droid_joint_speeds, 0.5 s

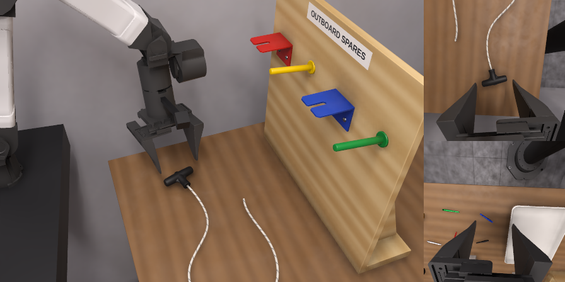R joints 0 27 93 59 91 -3, 399 -301 81, 1 -1 -100, -7 100 -1, 75. L joints -10 16 119 45 76 96, 383 269 54, 4 -25 -97, -96 -26 2, 75. Camera 325 -321 644, 16 72 -68, 97 -22 -1

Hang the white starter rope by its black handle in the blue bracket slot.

[0.00, 0.00, 0.00, 0.00, 0.00, 0.00, 0.00, -0.01, -0.02, 0.09, -0.08, -0.04, 0.33, 0.00]
